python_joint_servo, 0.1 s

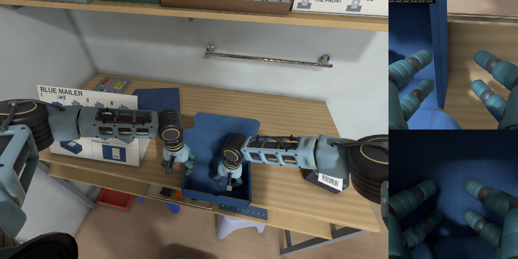R joints 82 10 -121 78 88 -57 -22, 451 -33 846, 0 -1 -100, -5 100 -1, 27, tips 19 -24 130, 19 19 129, -19 19 129, -19 -20 130. L joints 77 46 -99 110 76 -72 -21, 420 141 933, 1 -7 -100, -5 100 -7, 42, tips 19 29 131, 19 -29 131, -19 -30 131, -19 29 131. Torso joints 799. Base. Camera 127 19 1496, 64 16 -75, 24 -97 0
right.servo_j([1.428, 0.181, -2.110, 1.365, 1.533, -0.998, -0.389])
right.gripper.move(0.027)
right.move_thumb(0.019, -0.024, 0.130)
right.move_index(0.019, 0.019, 0.129)
right.move_middle(-0.019, 0.019, 0.129)
right.move_ring(-0.019, -0.020, 0.130)
left.servo_j([1.342, 0.802, -1.732, 1.913, 1.327, -1.253, -0.368])
left.gripper.move(0.042)
left.move_thumb(0.019, 0.029, 0.131)
left.move_index(0.019, -0.029, 0.131)
left.move_middle(-0.019, -0.030, 0.131)
left.move_ring(-0.019, 0.029, 0.131)
torso.move(0.799)
base.move(0.000, 0.000, 0.000)

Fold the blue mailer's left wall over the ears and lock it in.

right.servo_j([1.438, 0.196, -2.108, 1.390, 1.528, -0.992, -0.378])
right.gripper.move(0.032)
right.move_thumb(0.019, -0.025, 0.131)
right.move_index(0.019, 0.024, 0.130)
right.move_middle(-0.019, 0.023, 0.130)
right.move_ring(-0.019, -0.024, 0.131)
left.servo_j([1.364, 0.768, -1.760, 1.899, 1.329, -1.256, -0.343])
left.gripper.move(0.033)
left.move_thumb(0.019, 0.024, 0.131)
left.move_index(0.019, -0.024, 0.131)
left.move_middle(-0.019, -0.024, 0.131)
left.move_ring(-0.019, 0.024, 0.131)
torso.move(0.798)
